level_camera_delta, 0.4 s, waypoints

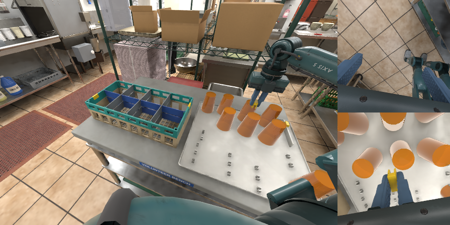R 360 328 426, 1 100 0, 93 -1 -37, 13. L -517 260 114, 0 100 0, 95 0 30, 110. Base. Head -18 42. Camera 517, 0 67 74, 100 0 0

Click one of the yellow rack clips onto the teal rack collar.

R357476542500501501487 L500500500
